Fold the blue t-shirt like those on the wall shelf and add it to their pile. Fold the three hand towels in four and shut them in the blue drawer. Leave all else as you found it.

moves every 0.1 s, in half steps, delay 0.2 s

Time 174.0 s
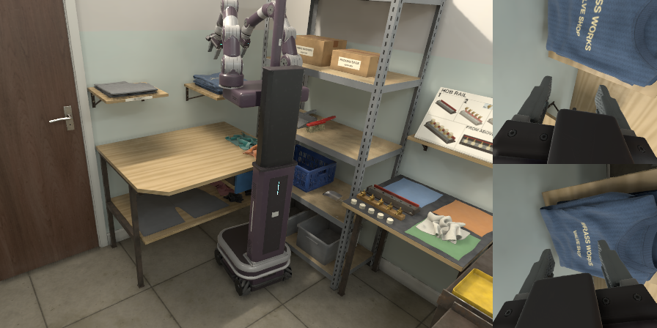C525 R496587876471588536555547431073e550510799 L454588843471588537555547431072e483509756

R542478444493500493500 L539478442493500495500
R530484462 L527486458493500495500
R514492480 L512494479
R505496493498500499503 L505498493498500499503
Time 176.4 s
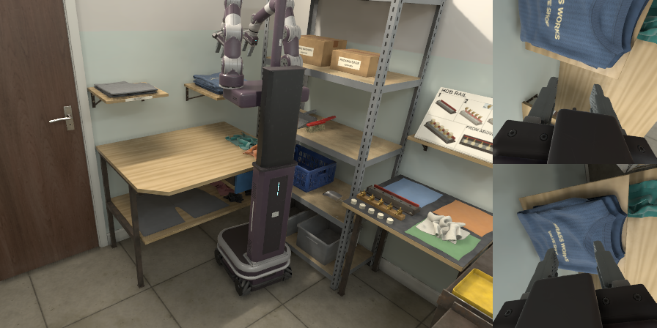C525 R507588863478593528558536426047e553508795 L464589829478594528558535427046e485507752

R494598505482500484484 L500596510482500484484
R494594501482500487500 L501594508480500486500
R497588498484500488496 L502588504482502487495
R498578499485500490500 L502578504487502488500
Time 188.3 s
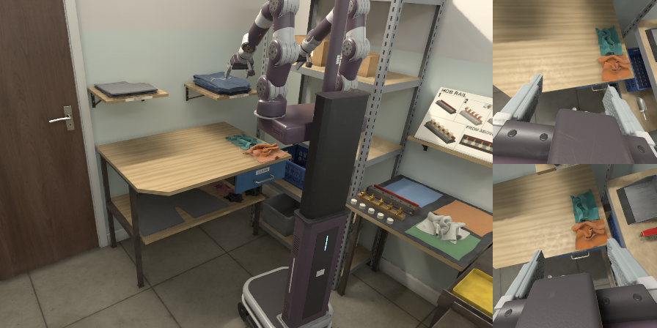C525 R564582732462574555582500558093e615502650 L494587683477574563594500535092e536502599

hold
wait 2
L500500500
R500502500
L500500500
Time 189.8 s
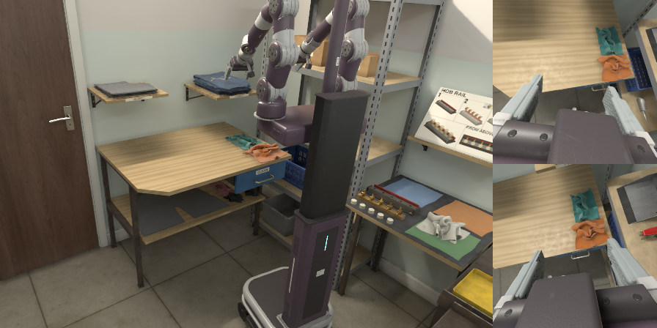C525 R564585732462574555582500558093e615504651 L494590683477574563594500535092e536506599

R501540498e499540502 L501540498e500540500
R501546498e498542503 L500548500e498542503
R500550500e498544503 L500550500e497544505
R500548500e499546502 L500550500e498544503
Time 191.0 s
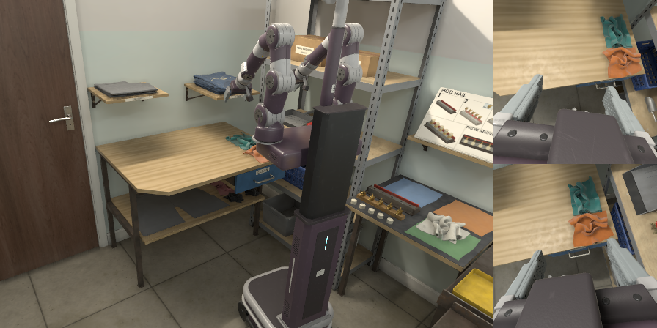C525 R564613732462574555582500558093e615532651 L494618683477574563594500535092e535533600

R501548498e500546500 L501546498e500546500
R501544498e501546498 L501544498e500546500
R501544498e501546498 L500544500e500546500
R500546500e500546500 L500546500e499546502
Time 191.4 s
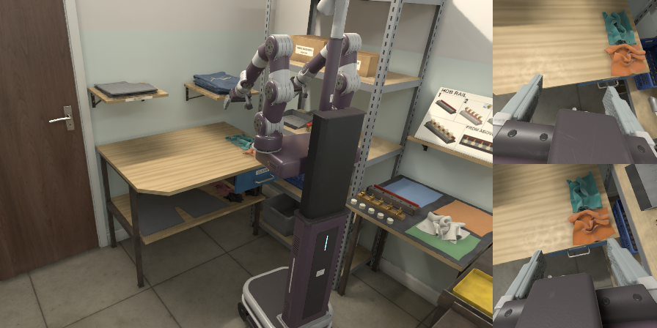C525 R564623732462574555582500557093e615542651 L494628683477574563594500535092e536543600

R500544500e500546500 L498544499e500546500
R500544500e500546500 L498546499e500546500
R501542498e501546498 L500542500e501546498
R501544498e500546500 L501544498e501546498
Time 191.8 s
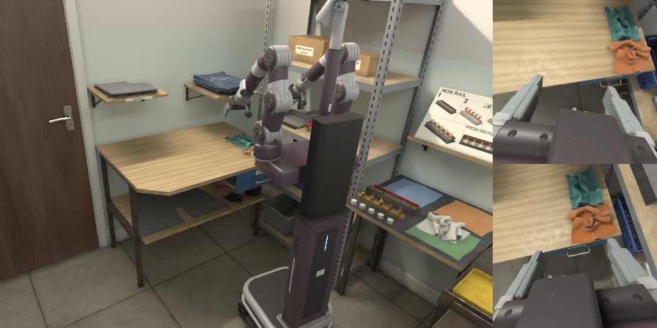C525 R564633732462574555582500558093e615551651 L494638683477574563594500535092e535553600

R500546500e499546502 L501546498e500546500
R500544500e500546500 L501544498e500546500
R500544500e501546498 L500544500e500544500
R501544498e500546500 L500544500e500546500
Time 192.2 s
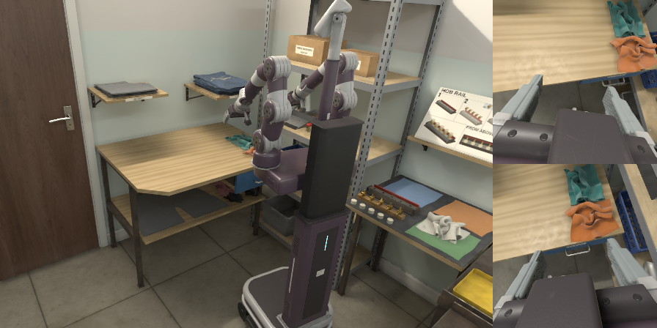C525 R564643732462574555582500558093e615561651 L494647683477574563594500535092e536563600

R503544500e500546500 L500546500e500546500
R500544500e500546500 L500544500e500546500
R500544500e500546500 L501544498e500544500
R500546500e500546500 L501546498e500546500
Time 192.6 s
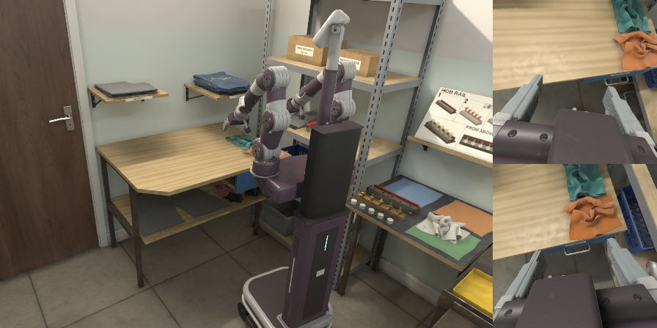C525 R564652732462574555582500558093e615571651 L494657683477574563594500535092e536572600

R501546498e500546500 L500546500e500546500
R501546498e500546500 L500546500e500548500
R500544500e500546500 L500544500e501546498
R500544500e500546500 L501544498e500546500
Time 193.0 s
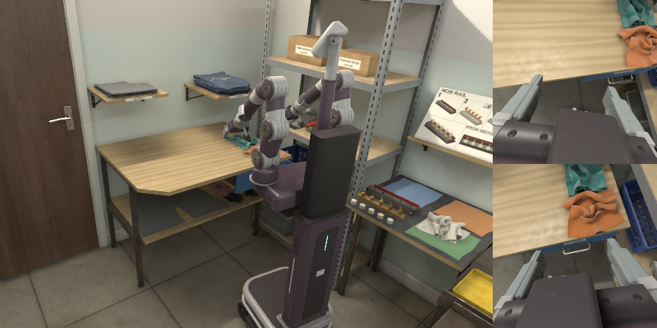C525 R564662732462574555582500558093e615580651 L494667683477574563594500535092e535582600

R500544500e500546500 L501544498e500544500
R501544498e500544500 L500544500e500544500
R501544498e500544500 L500544500e500544500
R500540500e501544498 L500540500e501544498
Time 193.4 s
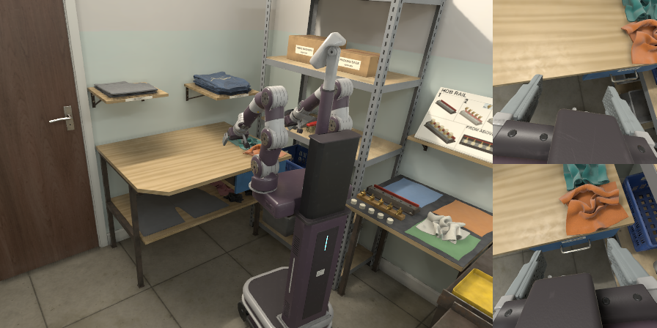C525 R564671732462574555582500558093e615590651 L494676683477574563594500535092e536591600

R500534500e502542497 L501536498e503544495
R500528500e503540495 L500528500e503538495
R500522500e502530497 L500522500e502528497
R500516500e500518500 L500516500e500518500
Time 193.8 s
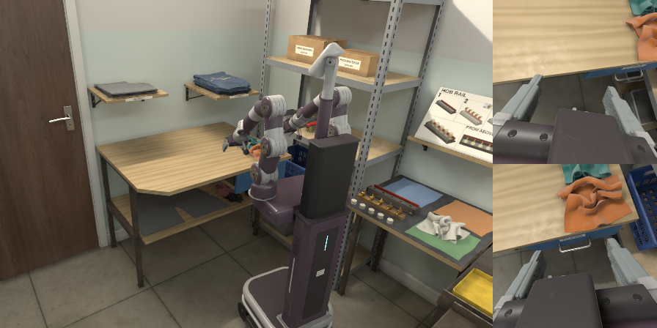C525 R564680732462574555582500558093e615599651 L494685683477574563594500535092e536600599

L500508500
L501502498
R501500498
hold
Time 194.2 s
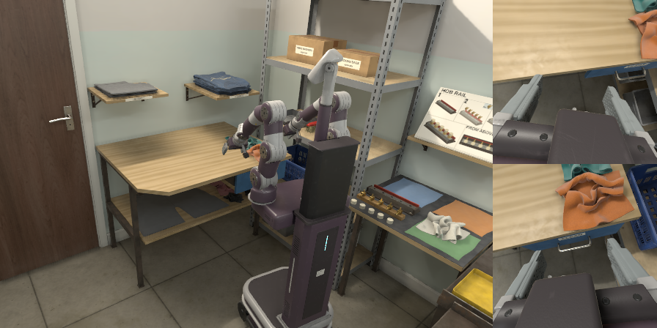C525 R564682732462574555582500557093e615601651 L494687684477574563594500535092e536603599

hold
hold
R500502500
R500506500e500506500 L500504500e500506500
R500510500e500514500 L500512500e500512500
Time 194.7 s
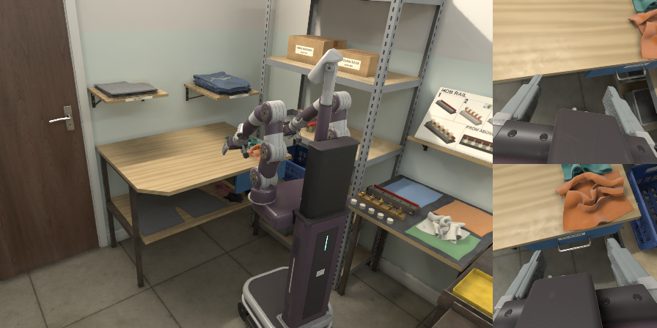C525 R564682732462574555582500558093e615601651 L494687683477574563594500535092e536603599

R500518500e500520500 L500520500e500520500
R500524500e500526500 L500526500e500526500
R501532498e500532500 L500532500e500532500
R501538498e500538500 L501538498e500538500
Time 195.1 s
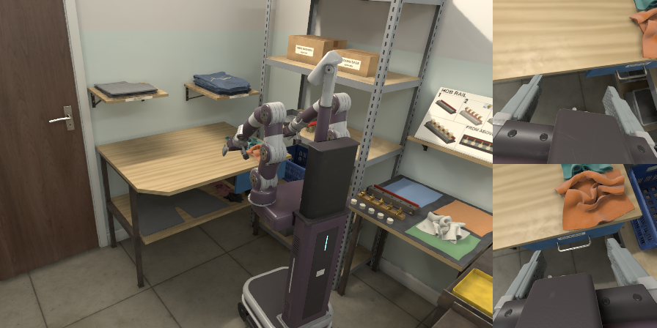C525 R564685732462574555582500558093e615605651 L494690683477574563594500535092e536607599

R500544500e499540502 L501542498e500542500
R500550500e498544503 L500548500e498544503
R500552500e498546503 L500552500e497546505
R500548500e499546502 L500550500e499546502
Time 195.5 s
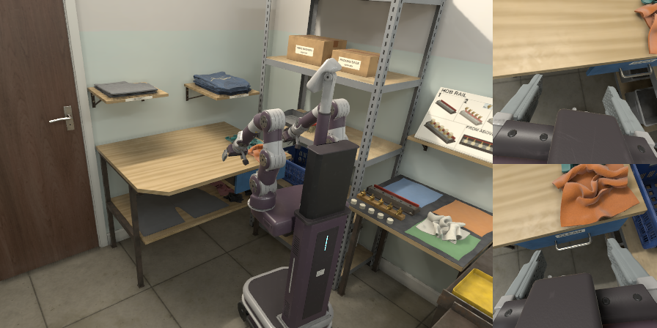C525 R564694732462574555582500558093e615614651 L494699683477574563594500535092e536615599

R501544498e500546500 L500544500e500546500
R501544498e500546500 L500544500e500546500
R501544498e500546500 L501544498e500546500
R500544500e500546500 L500542500e500544500
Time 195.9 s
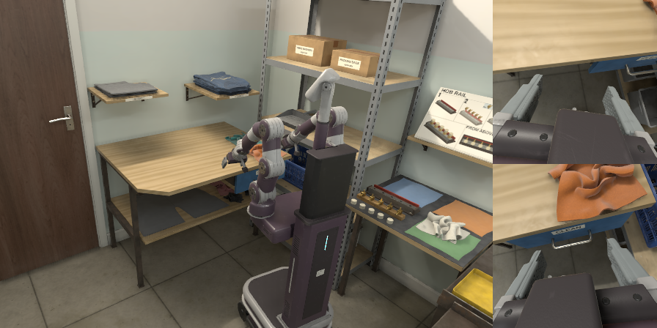C525 R564705732462574555582500558093e615623651 L494709683477574563594500535092e536625600

R500546500e499546502 L500546500e499546502
R500546500e500546500 L500548500e499546502
R500546500e500548500 L500548500e500546500
R500546500e500548500 L501546498e500546500
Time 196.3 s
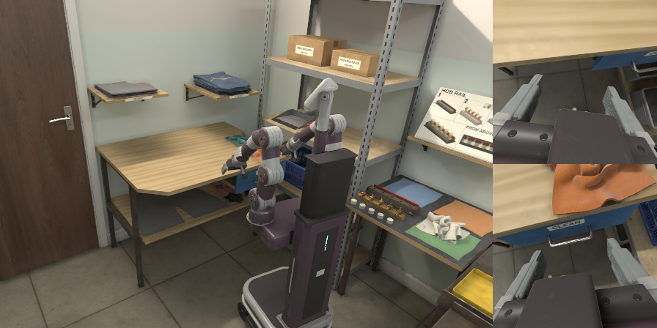C525 R564714732462574555582500557093e615633651 L494719683477574563594500535092e535634600

R501544498e501546498 L501542498e501546498
R501544498e500544500 L500544500e500546500
R500542500e500544500 L500542500e500544500
R500544500e500546500 L498544499e500544500
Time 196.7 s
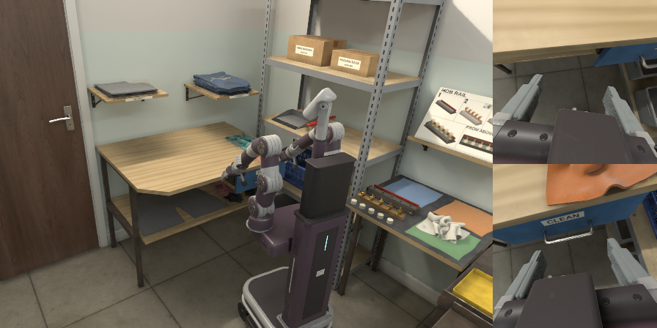C525 R564724732462574555582500558093e615643651 L494729683477574563594500535092e535644600

R500542500e501546498 L501544498e501546498
R501546498e500546500 L500546500e500546500
R500544500e500544500 L500542500e500544500
R500544500e500544500 L500544500e500544500
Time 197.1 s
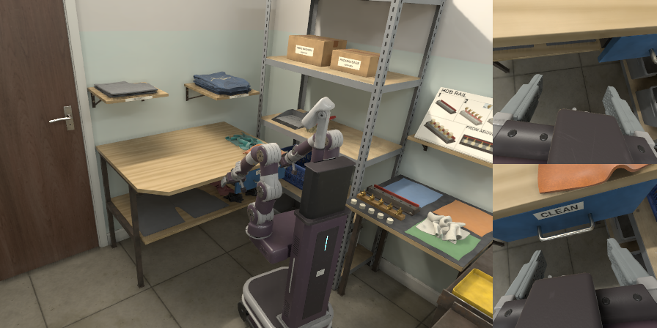C525 R564733732462574555582500558093e615652651 L494739683477574563594500535092e536654600

R500542500e501544498 L500542500e501544498
R501544498e500546500 L500544500e500546500
R500546500e500546500 L501546498e500546500
R500546500e500546500 L501546498e500546500
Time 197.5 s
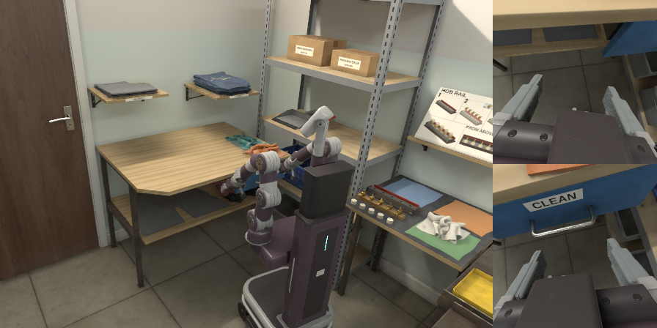C525 R564743732462574555582500558093e615662651 L494748683477574563594500535092e536663600

R500546500e500546500 L500546500e500546500
R501542498e501544498 L500544500e500546500
R500542500e500544500 L500542500e500544500
R500542500e500544500 L500542500e500544500
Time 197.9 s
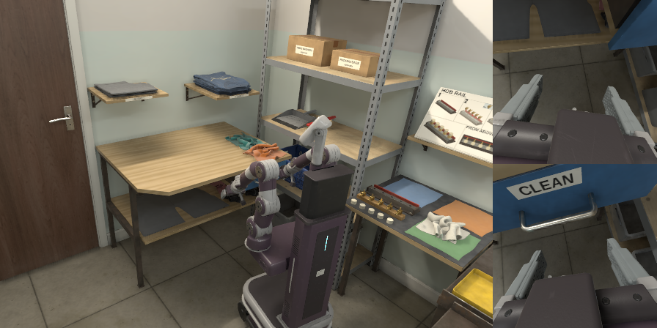C525 R564753732462574555582500558093e615671651 L494758683477574563594500535092e536673600

R500544500e500544500 L500544500e500544500
R501546498e500546500 L500546500e500546500
R501544498e500546500 L501544498e501546498
R500544500e500546500 L501544498e500546500
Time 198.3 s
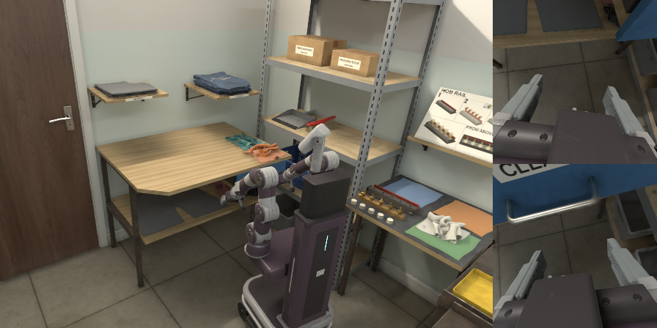C525 R564762732462574555582500558093e615681651 L494767683477574563594500535092e535682600

R500544500e500546500 L500544500e500544500
R500546500e500546500 L500546500e499546502
R500544500e500546500 L500544500e500546500
R500540500e501544498 L500540500e502544497
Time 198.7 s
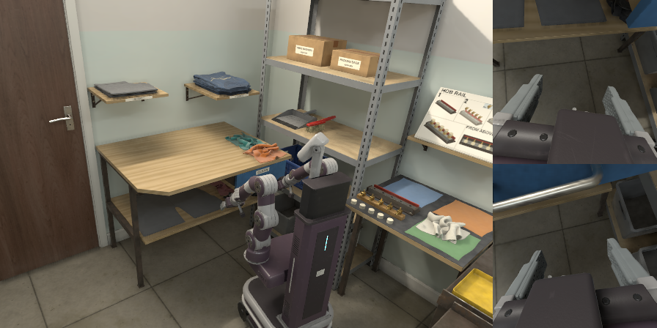C525 R564772732462574555582500558093e615691651 L494777683477574563594500535092e535692600

R500534500e503542495 L500534500e503542495
R500526500e503536495 L500526500e503536495
R500520500e502526497 L500520500e502526497
R500514500e500514500 L500514500e500514500
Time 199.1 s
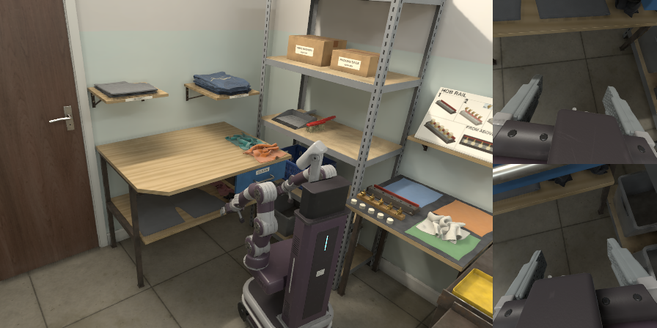C525 R564780732462574555582500558093e615699651 L494785683477574563594500535092e536701599

L501508498
hold
hold
L500500500
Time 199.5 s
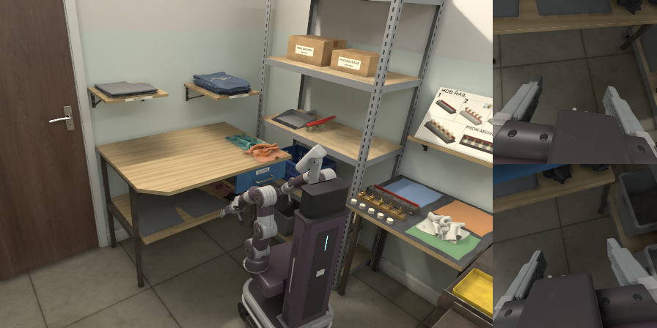C525 R564782732462574555582500557093e615701651 L494787683477574563594500535092e536703599

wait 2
R501504498e500506500 L500502500e500504500
R501512498e500514500 L500512500e500514500
R500524500e500526500 L500524500e500526500
R500536500e499536502 L500536500e500536500
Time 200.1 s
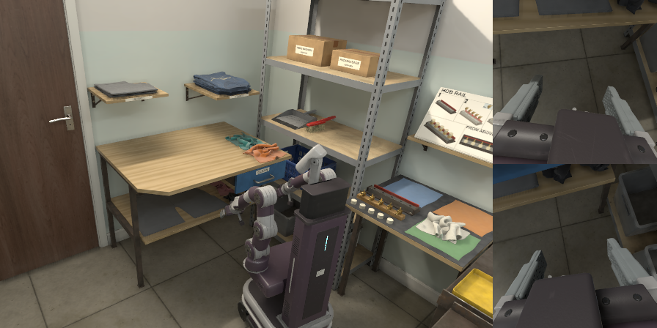C525 R564783732462574555582500558093e615702651 L494788683477574563594500535092e536704599

R500546500e498542503 L500548500e498542503
R500552500e497546505 L500554500e497544505
R500550500e498546503 L500550500e498546503
R500546500e500546500 L501544498e501546498
